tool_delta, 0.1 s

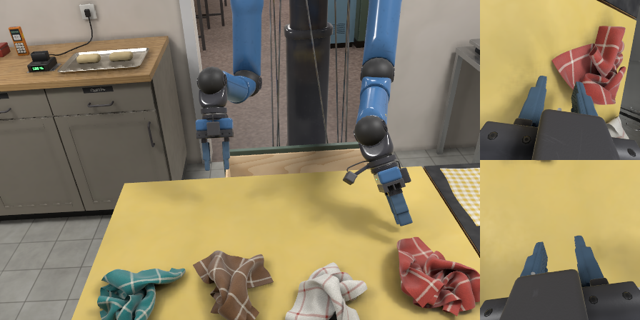R -106 626 957, -1 87 -50, -100 0 1, 40. L 337 697 785, 26 76 -60, -14 -59 -80, 37. Base. Camera 1547, -4 54 84, 100 7 0

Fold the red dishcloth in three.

R500500500 L499499502499502493500 B500500500
